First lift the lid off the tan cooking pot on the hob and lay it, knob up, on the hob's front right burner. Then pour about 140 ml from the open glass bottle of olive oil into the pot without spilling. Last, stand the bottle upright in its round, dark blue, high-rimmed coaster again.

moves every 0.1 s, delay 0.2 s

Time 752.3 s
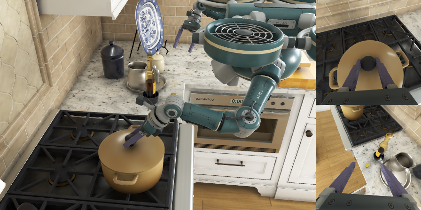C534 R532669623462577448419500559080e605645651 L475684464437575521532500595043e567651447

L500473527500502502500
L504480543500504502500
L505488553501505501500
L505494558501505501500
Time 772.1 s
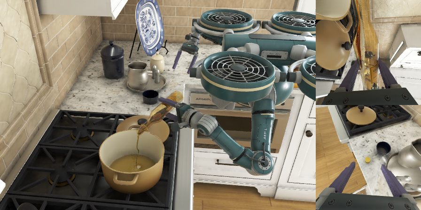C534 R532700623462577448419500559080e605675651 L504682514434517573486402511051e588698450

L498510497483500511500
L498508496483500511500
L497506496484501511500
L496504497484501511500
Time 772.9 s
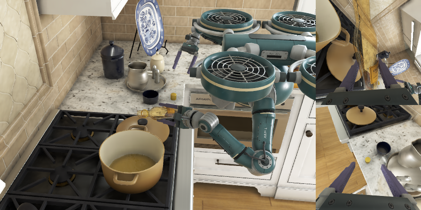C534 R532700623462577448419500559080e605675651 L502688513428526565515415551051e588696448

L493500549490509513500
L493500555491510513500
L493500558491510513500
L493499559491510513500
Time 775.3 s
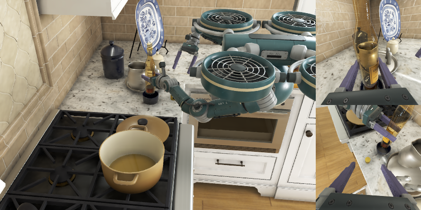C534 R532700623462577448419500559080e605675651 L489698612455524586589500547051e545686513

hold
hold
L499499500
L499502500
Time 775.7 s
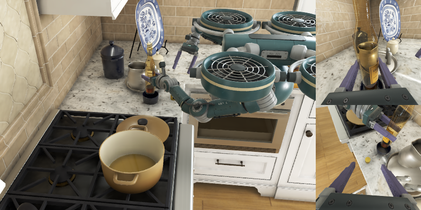C534 R532700623462577448419500559080e605675651 L489698612455524586589500547051e545686513

L500508500
L500516500
L500522500
L500523500499500500500
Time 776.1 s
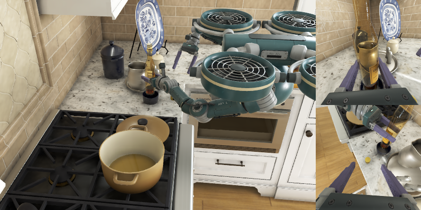C534 R532700623462577448419500559080e605675651 L489700612455524586589500547051e545687513

L500518500
L499512500
L499508500
L499505500
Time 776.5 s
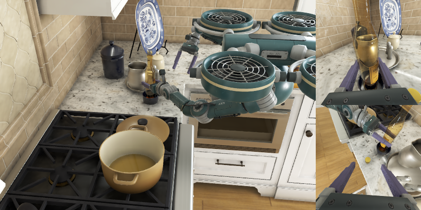C534 R532700623462577448419500559080e605675651 L489709612455524586589500547051e547688514

hold
hold
L500501500500500500517
hold
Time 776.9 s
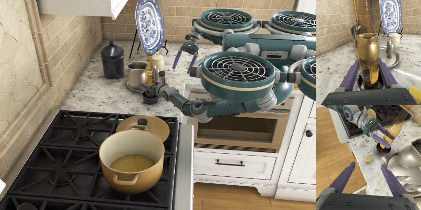C534 R532700623462577448419500559080e605675651 L489710612455525586589500546051e546687515

hold
hold
hold
L500500500
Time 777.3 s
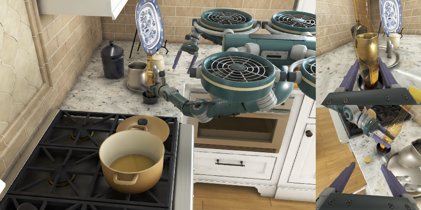C534 R532700623462577448419500559080e605675651 L489710612455524586589500546053e546687515

hold
hold
hold
L501500499
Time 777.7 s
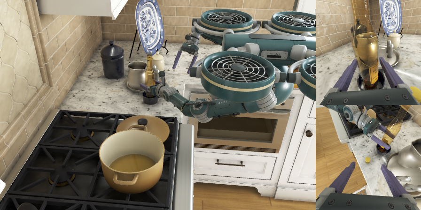C534 R532700623462577448419500559080e605675651 L489711612455525586589500546068e546687515

L502499497500500500503
L505499492
L508498486500500500509
L514494474499500499500
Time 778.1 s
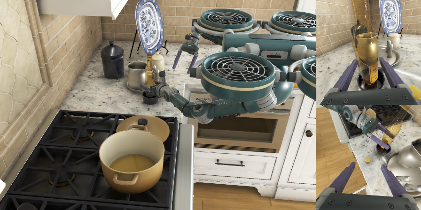C534 R532700623462577448419500559080e605675651 L489710611455525586589500546068e547688514

L520489463498500499506e508522458
L522482457494500497500
L522477458489500494500
L519474465487500493500
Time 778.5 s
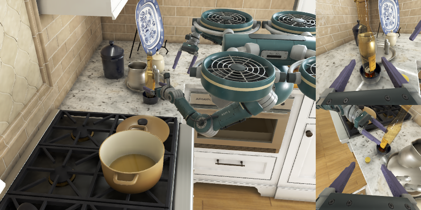C534 R532700623462577448419500559080e605675651 L496706596455529585588500547080e550698498

L516476471487500493500
L512482480490501494500
L509488487493501496500
L505493494496501498500
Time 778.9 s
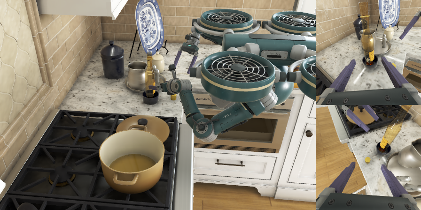C534 R532700623462577448419500559080e605675651 L502697585457545579588500548080e547694490

hold
hold
hold
hold
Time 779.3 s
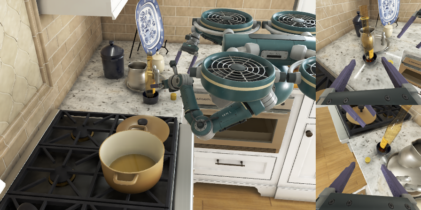C534 R532700623462577448419500559080e605675651 L504695582459550577588500547080e544690489

hold
hold
hold
hold
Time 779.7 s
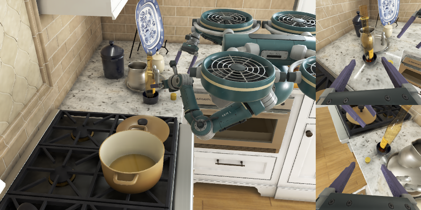C534 R532700623462577448419500559080e605675651 L504695582459550577588500547080e544690489

hold
hold
hold
hold
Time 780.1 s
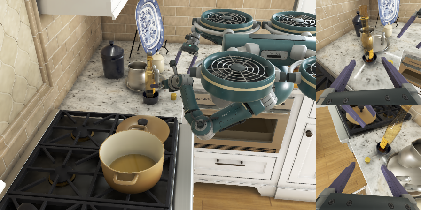C534 R532700623462577448419500559080e605675651 L504695582459550577588500547080e544690489

hold
hold
hold
hold
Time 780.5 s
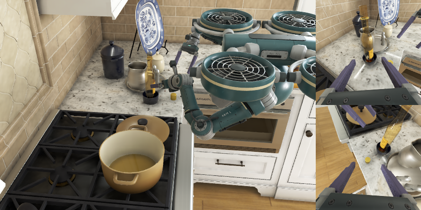C534 R532700623462577448419500559080e605675651 L504695582459550577588500547080e544690489

hold
hold
hold
hold
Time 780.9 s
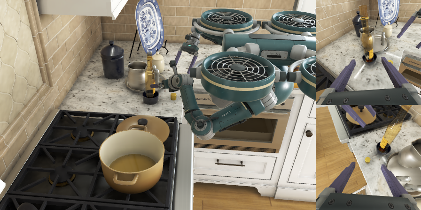C534 R532700623462577448419500559080e605675651 L504695582459550577588500547080e544690489

done
